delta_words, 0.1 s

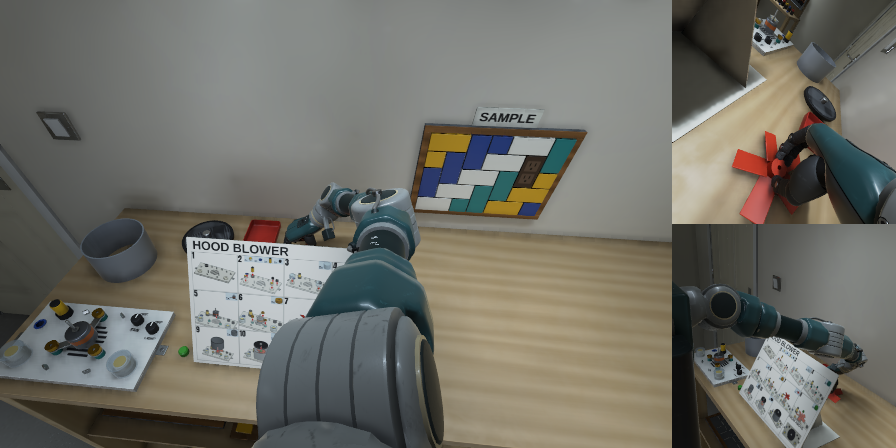R -103 719 637, 0 100 0, -100 0 1, 19, tips 15 30 124, 24 65 125, 7 63 124, -10 41 58, -21 40 53. Base. Head -83 43. Camera 1629, 0 68 73, 100 0 0

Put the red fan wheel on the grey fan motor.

R up 1 near 2 close 16t501510498i499493498m500497499r500501498l500500499 B500500500 E500500
